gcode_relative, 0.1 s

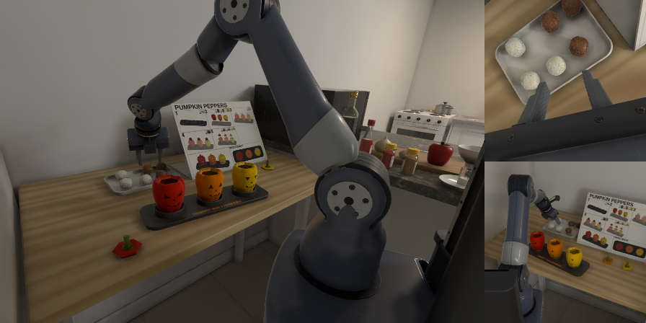R 641 -151 968, 34 -37 -87, -72 -70 1, 49. Base. Camera 116 431 1237, 32 -89 -33, -93 -35 5

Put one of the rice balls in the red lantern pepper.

G91 G1 X7.4 Y-1.2 Z-3.8 A-0.2 B-0.2 C1.6 S49.2
